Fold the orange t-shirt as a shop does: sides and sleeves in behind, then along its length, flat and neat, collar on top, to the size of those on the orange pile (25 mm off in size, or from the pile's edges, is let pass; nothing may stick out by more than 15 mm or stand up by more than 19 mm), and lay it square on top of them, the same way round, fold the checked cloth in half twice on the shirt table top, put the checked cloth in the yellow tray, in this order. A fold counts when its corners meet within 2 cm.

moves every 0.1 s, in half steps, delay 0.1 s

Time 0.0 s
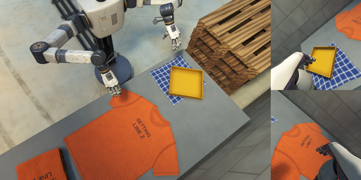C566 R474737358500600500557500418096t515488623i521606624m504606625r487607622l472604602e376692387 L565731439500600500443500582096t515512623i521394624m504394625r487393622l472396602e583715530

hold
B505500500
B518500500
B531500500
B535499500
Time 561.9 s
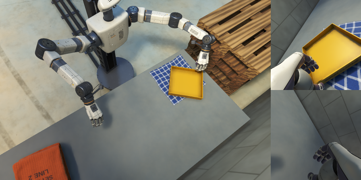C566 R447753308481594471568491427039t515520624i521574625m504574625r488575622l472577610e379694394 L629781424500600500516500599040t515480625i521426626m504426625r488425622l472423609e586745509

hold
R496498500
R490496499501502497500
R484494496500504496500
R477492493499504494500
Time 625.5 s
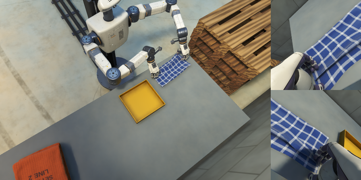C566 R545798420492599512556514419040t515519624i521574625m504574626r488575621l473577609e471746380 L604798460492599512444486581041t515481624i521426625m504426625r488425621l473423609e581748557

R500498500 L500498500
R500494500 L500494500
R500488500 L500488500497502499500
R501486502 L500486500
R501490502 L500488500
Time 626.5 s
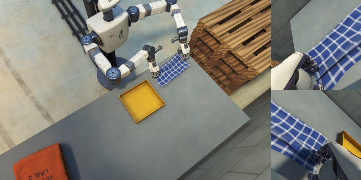C566 R545795420492599512556514419040t515519624i521574625m504574626r488575621l473577609e471744380 L604796460492599511444487582041t515481624i521426625m504426625r488425621l473423609e581747557

R503500494 L504500495499500498500
R507500489497500499500i500496500m500496500 L506500490m500504500
R509498488496500498500t500503500i500499500m499500500l500498500 L508498486496498498500t500497500m501500500
R511498484495500496500t501509498i500496499m500498499 L510498485495498496500t500491498i500504499m500502500
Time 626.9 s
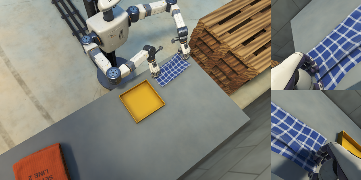C566 R545795419492599511556513418031t515524624i521571625m504570625r488570621l473573609e471744380 L605795459493599510444487582031t515476624i521430625m504429625r488429621l473428609e581748556

R514498480495500496500t500503500i500499500m500499500e496490498 L513498483495500496500t500498500i500502500m500501500
R515500477494500497500t501507499i500496500m500497500 L514498480495500496500t500494499i500504500m500503500
R513500478494500497500t499495501i500501501m500501501 L514498480495500496500t499505501i500498500m500500501
R515502482495500496500 L512502481495500496500i500498500
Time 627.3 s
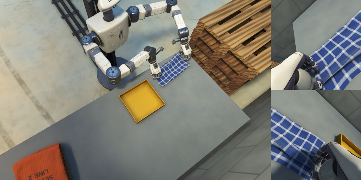C566 R548795415495600507556509418024t516529624i521568625m504569625r488570621l473572609e471743380 L608795456495600507443492582025t515471624i521433625m504431625r488430621l473428609e582748554

R514502480495500496500m500501500 L510502482496500498500m500499500
R512502481496500498500 L510502485496500498500
R511502484496500498500t500499500 L511502487t500501500
R508502490 L508504490496500498500
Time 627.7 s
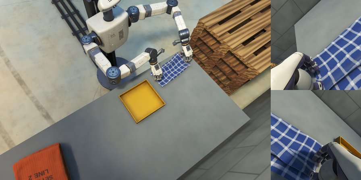C566 R551795411497600504556505417029t515525624i521569625m504569625r488570621l473572609e471743380 L610795452497600504443495582029t515475624i521431625m504431625r488430621l473428609e583749552

R506502494 L505502492
R502502496
hold
hold
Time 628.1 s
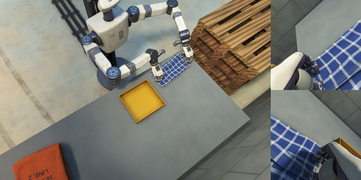C566 R552795409498600503556504417029t515524624i521569625m504569625r488570621l473572609e471743380 L611796450498600503443497582030t515476624i521431625m504430625r488430621l473428609e583749551

hold
R502502499 L501502497
R504504495499500498500 L502506496
R506508494 L502508496
R503508494 L502508496
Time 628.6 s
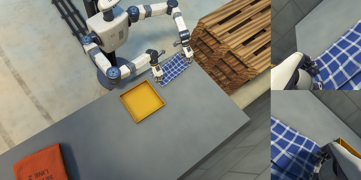C566 R553796408498600502556503417029t515524624i521569625m504569625r488570621l473572609e471743380 L611796450498600502443497582030t515476624i521431625m504430625r488430621l473428609e583749551

R502508496 L502508496
R502508496 L502508499
R502508499 L500508500
R501506502 L500506500
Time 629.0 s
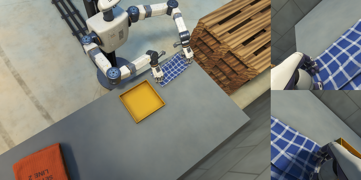C566 R553798407498600502556503417029t515524624i521569625m504569625r488570621l473572609e471744380 L612798449498600503443497582030t515476624i521431625m504430625r488430621l473428609e583750550

R501504502 L500506500
R500504500 L500504500
hold
hold
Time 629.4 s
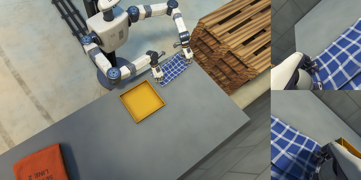C566 R553799408498600502556503417029t515524624i521569625m504569625r488570621l473572609e471745380 L612799449498600503443497582030t515476624i521431625m504430625r488430621l473428609e583750550

hold
L500502500
R500502500
R500504500 L500504500
R500506500 L500506500
R500506500 L500506500
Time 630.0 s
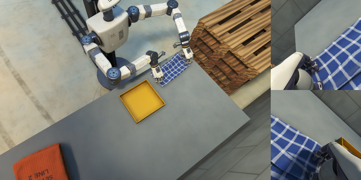C566 R553799408498600502556503417029t515524624i521569625m504569625r488570621l473572609e471745380 L612799449498600502443497582030t515476624i521431625m504431625r488430621l473428609e583750550

R500506500 L500506500
Rm500501501 Lt501500500
R500506500 Lm500500501
hold
Ri500501500 Li500499501
hold
Rt501494501i500507500m500507501r500506500l500506500 Lt501507500i500493500m500493500r500494500l500493500
Rt501484500i501516499m500517500r500512500l500513500 L502508499t501521500i500478499m500481500r500483500l500482500
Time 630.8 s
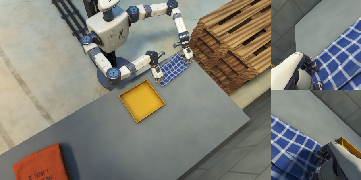C566 R553799408499600502556502417030t515524624i521569625m504569625r488570621l473572609e471746380 L612799449499600502443498582030t515476624i521431626m504431625r488430621l473428609e583750550

R498506501500498500500t501482500i501518499m500519500r500512500 Lt501524500i500475499m500478500l500484500
R499506503t500483499i500516499m500518500 L504506495t501522499i500477498m500477499r500488500
R499506503500500500500t500489499m499512500 Lt500513498i500486498m500483499l500498499
Ri500498501 L504506495t499500500i500501500
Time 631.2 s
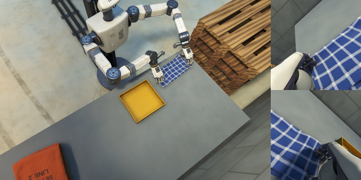C566 R553799408499600502557502418064t516507624i521588624m504585624r488582621l473585609e471746380 L612799449499600502443498582078t516500624i521406624m504410624r488413622l473411609e583750550

R498506501500500500500t499507500i500494501m500500501r500497500l500497500 L504506495500500500500t499489501i500509502m500503501r500504500l500503500
R498506501t500522499i500488501m500493501 Lt500475501i500517502m500512501
R498506501500500500500t501535495i499483499m501489500 Lt502464497i500520501m500516501
Rt502535492i499482498m500488499 Lt502468495i500519499m500514500r500502500l500502500
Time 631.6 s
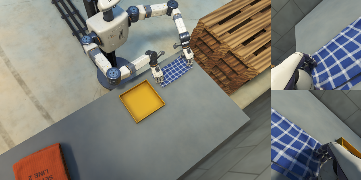C566 R553799408500600501557501418052t516517624i521582625m504585625r488580621l473582609e471746380 L613799448499600501443499582059t515487625i521414626m504411624r488416622l473414609e583751549

Rt501521495i500486498m500490499r500495500l500495500 Lt501481495i500515498m500513499r500509500l500508500
Rt500504500m500493500r500491500l500491500 Lt500495498i500511498m500512499r500514500l500514500
Rt499495503i500496500m500495501r500490500l500490500 Lt499502501i500507499m500510500r500515500l500514500
Rt499493504i500499501m500497501r500491500l500492500 Lt499506503i500503501r500510500l500510500
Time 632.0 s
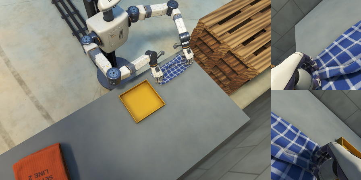C566 R553800408500600501557501418013t517541619i521567624m504572623r488574622l473575609e471746380 L613800448499600501443498582018t517463620i521432624m504428624r488426622l473424609e583751549

Rt499493503i500501501l500495500 Lt499507503i500500501m500503501r500506500l500506500
Rt499493503m500499501r500496500l500496500 Lm500502501r500504500l500505500
Rm500499501r500497500l500496500 Lt499504501m500502501r500504500l500504500
Rt500494502 Li500500501r500504500l500503500
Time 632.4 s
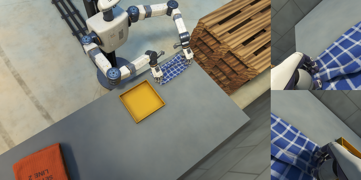C566 R553800408500600501557501418017t516536622i521567625m504569624r488566622l473568609e471746380 L613800448499600502443498582021t516469623i521434625m504432624r488435622l473433609e583751549

Rr500498500 Lt499503501l500502500
Rt500495501 Lm500501500
Lm500502500r500501500l500502500
Rt499495501 Lr500502500
Ri500501501 Li501500500
Rt500494502i500502501m500501501r499502500l499501500 Lt500503500i500498500m500499500r500498500l499498500
R500504500t500491502i500503501m500503501r499505500l499505500 Lt500506500i500495500m500495500r500491500l499492500
